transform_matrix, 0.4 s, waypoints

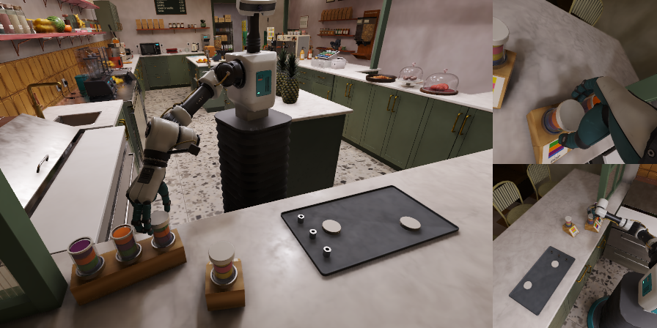R 451 -639 152, 0 0 -100, 63 -78 0, 70, tips 15 4 124, 24 89 125, 7 88 125, -10 40 59, -22 41 53. Base. Camera 996 -711 580, -74 48 -48, 55 83 -2
matrix: 0.779 0.628 0.002 0.451 0.628 -0.779 -0.001 -0.639 0.001 0.002 -1.000 0.152; gripper: 0.070; thumb: 0.015 0.004 0.124; index: 0.024 0.089 0.125; middle: 0.007 0.088 0.125; ring: -0.010 0.040 0.059; little: -0.022 0.041 0.053
base: 0.000 0.000 0.000

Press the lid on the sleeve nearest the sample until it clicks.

matrix: 0.779 0.628 0.002 0.452 0.628 -0.779 -0.001 -0.639 0.000 0.002 -1.000 0.164; index: 0.023 0.089 0.125; middle: 0.006 0.089 0.125; ring: -0.010 0.040 0.064; little: -0.022 0.040 0.058
